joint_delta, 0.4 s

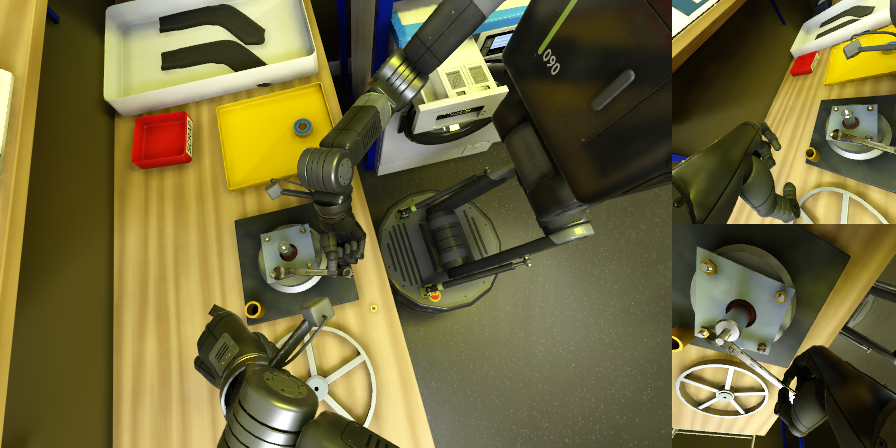R joints 33 3 -45 91 48 -83 162, 424 131 107, 21 92 -33, -28 -27 -92, 0, tips 18 39 106, 19 52 107, 7 45 63, -10 43 56, -22 42 50. L joints 93 46 -102 84 100 -44 -12, 566 199 212, 0 0 -100, -70 71 0, 32, tips 15 -14 108, 16 -79 109, 6 -43 74, -10 -40 66, -22 -39 60. Torso joints 369. Base. Camera 411 222 710, -2 -31 -95, -97 23 -6

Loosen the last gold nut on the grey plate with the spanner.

R494503499511498498504500t503523484i506477479m500500500r500500500l500500500 L501501500501499500501501t501500500i500500500m500500500r500500500l501500500 B500500500
